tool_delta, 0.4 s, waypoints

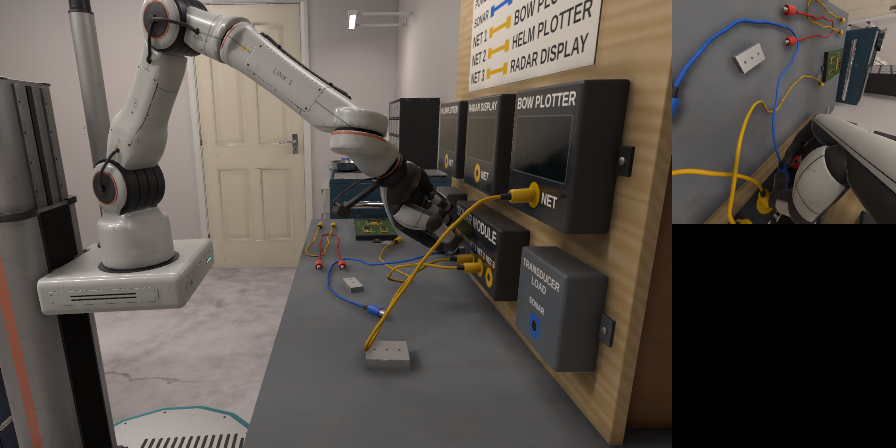R 219 239 760, 77 60 -22, -1 37 93, 2, tips 27 49 154, 26 80 156, 9 64 88, -14 61 79, -31 59 72. Base. Camera 1175, 0 23 97, 100 1 0

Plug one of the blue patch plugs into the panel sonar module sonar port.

R496500504500499501498t501516492i503486493m500500500r500500500l501500500
